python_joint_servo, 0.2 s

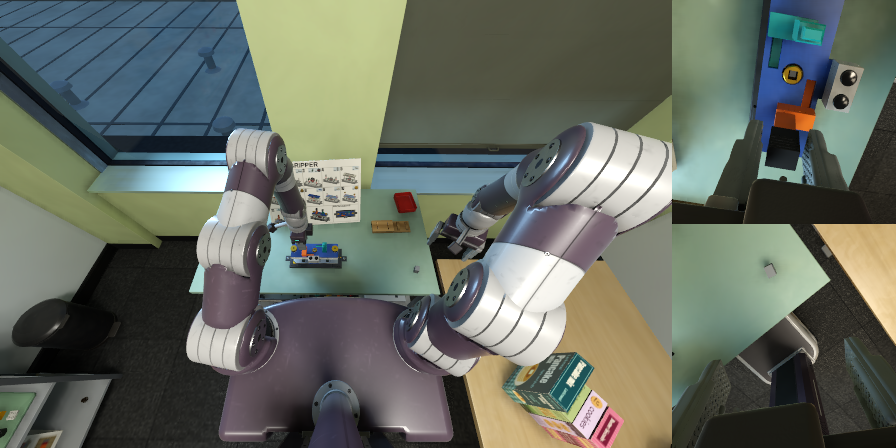R joints 31 3 29 118 0 30 -1, 310 -336 309, 0 0 -100, -50 -86 0, 94. L joints -10 51 6 114 2 10 -82, 411 126 152, 0 0 -100, -100 1 0, 34. Torso joints 834. Base. Head 0 58. Camera 12 -1 915, 53 0 -85, 0 -100 0
right.servo_j([0.534, 0.057, 0.508, 2.055, 0.005, 0.523, -0.011])
right.gripper.move(0.094)
left.servo_j([-0.173, 0.885, 0.100, 1.986, 0.026, 0.172, -1.438])
left.gripper.move(0.034)
torso.move(0.834)
base.move(0.000, 0.000, 0.000)
head.move(0.001, 1.007)

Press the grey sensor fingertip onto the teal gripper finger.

right.servo_j([0.534, 0.058, 0.508, 2.055, 0.005, 0.521, -0.010])
left.servo_j([-0.172, 0.881, 0.101, 1.991, 0.026, 0.168, -1.439])
